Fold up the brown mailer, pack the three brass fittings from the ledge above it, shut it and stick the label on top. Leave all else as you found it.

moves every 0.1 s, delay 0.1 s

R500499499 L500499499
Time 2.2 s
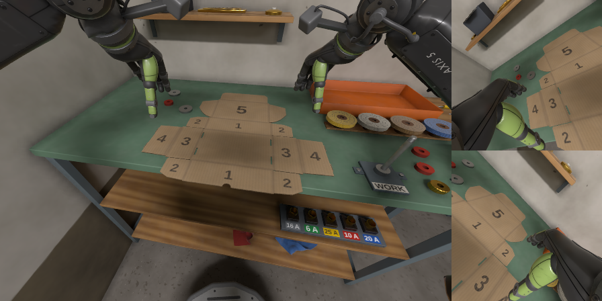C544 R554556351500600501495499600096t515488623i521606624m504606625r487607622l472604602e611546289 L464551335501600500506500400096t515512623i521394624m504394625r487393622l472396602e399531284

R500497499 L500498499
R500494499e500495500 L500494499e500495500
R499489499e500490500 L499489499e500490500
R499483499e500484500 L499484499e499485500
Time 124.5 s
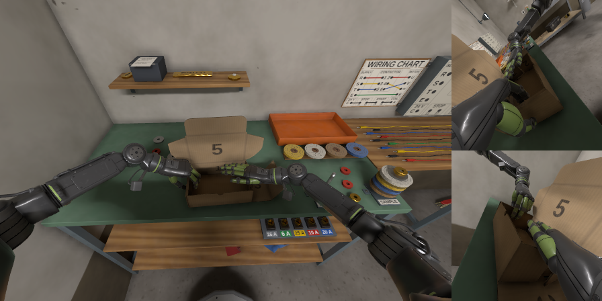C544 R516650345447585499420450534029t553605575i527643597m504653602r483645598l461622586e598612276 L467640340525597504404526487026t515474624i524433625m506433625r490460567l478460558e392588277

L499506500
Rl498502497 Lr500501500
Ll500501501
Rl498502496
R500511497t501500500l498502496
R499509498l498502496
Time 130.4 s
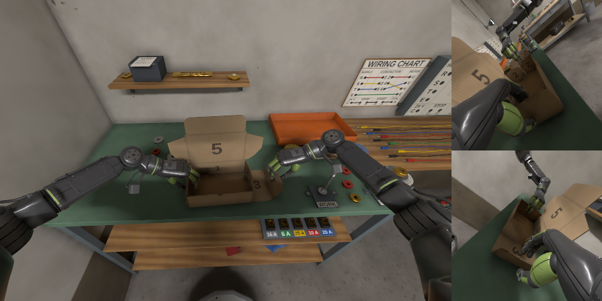C544 R550639350471596499404471498026t515526624i524565626m506567625r490540566l479539560e606595283 L466640340529595506405530487026t515474624i524433625m506433625r490460566l478461559e391590275

R497504499t500504500i500493499m500495500
Rt500504500i500493499m500495500
Rt500504500i500494500m500495500
Rt500504500i500496500m500495500
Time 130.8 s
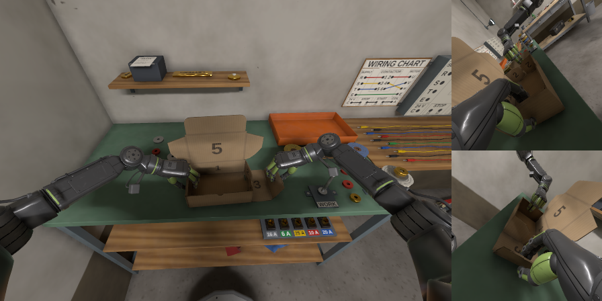C544 R550640350471596499404471498015t515530624i524557625m506562625r490540566l479539560e606596283 L466640340529595506405530487026t515474624i524433625m506433625r490460566l478461559e391590275

Rt500505500i500495500m500495500
Rt500505500i500496500m500495500
Rt500505500m500495500
Rt500505500m500495500
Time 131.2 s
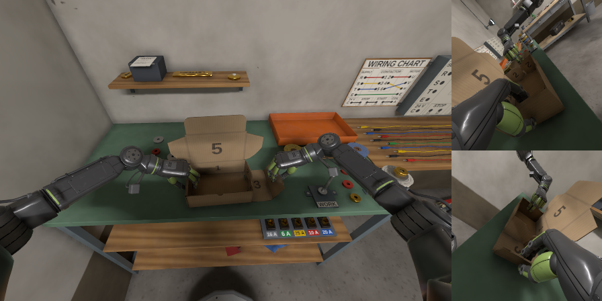C544 R550640350471596499404471498003t515535625i524552626m506555626r490540566l479539560e606596283 L466640340529595506405530487026t515474624i524433625m506433625r490460566l478461559e391590275

Rt500505498i499496498m500498498
Rt501513495i498492497m500495496r500500497l500500498
Rt502520491i497489495m499492494
Rt502520492r500500497l501500497
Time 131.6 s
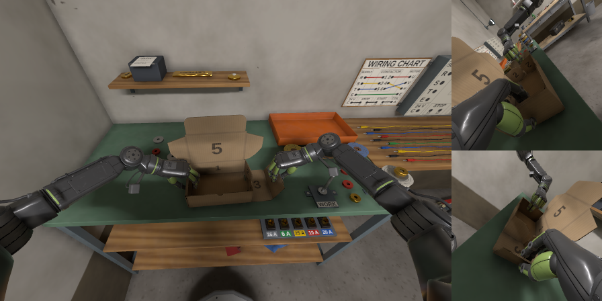C544 R550640350471596499404471498000t515537624i524551625m506553625r490540565l479539559e606596283 L466640340529595506405530487026t515474624i524433625m506433625r490460566l478461559e391590275

Rt502520492i496489495m499492496r500500497
Rr500500497l501501498
Rr500500497l500500498
Ri498488495r500500497l500500498
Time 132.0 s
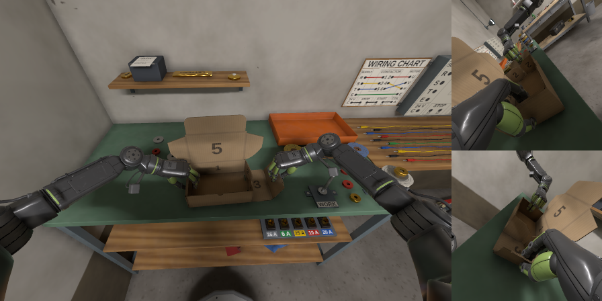C544 R550640350471596499404471498000t514538624i522551625m506552624r490540561l479540555e606596283 L466640340529595506405530487026t515474624i524433625m506433625r490460566l478461559e391590275

hold
R498495500500500498500r500501497l500501498
R495490499500500495500 Lr500499502
R491485499501500491500
